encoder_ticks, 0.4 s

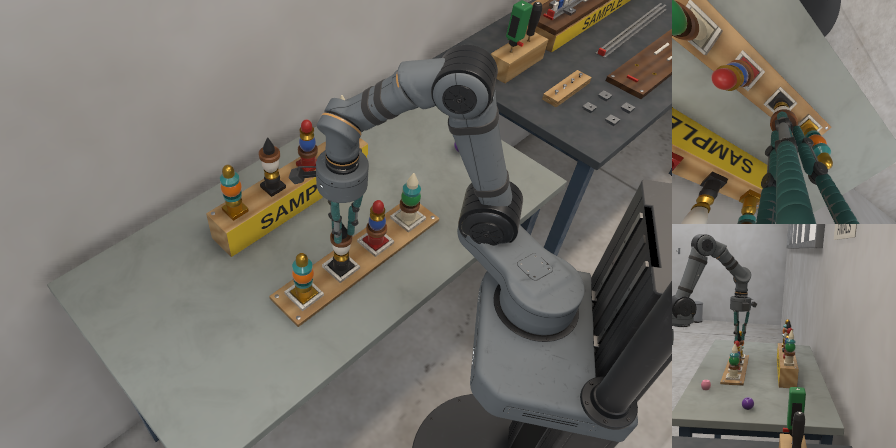R joints 46 -42 11 121 -15 56 109, 456 -135 995, 0 0 -100, -79 62 0, 25. Torso joints 769. Base. Camera 276 707 2027, 14 -63 -76, -98 -22 0
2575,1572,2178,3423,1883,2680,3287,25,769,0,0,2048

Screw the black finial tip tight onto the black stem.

2509,1669,2160,3449,1888,2672,3753,19,769,0,0,2048
